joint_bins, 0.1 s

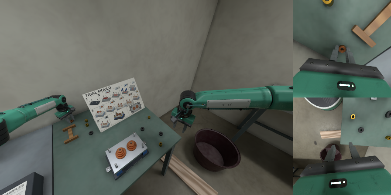R joints 107 45 -114 119 -86 74 -71, 496 -194 156, 0 -1 -100, 62 79 0, 44. L joints 81 51 -104 46 101 -71 59, 682 610 15, -1 1 -100, -91 41 1, 23. Torso joints 632. Base. Camera 143 0 638, 81 -1 -59, -1 -100 0

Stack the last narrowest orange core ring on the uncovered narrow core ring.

128 128 128 128 128 128 128 103 137 134 120 144 128 128 137 0 127 128 128 128
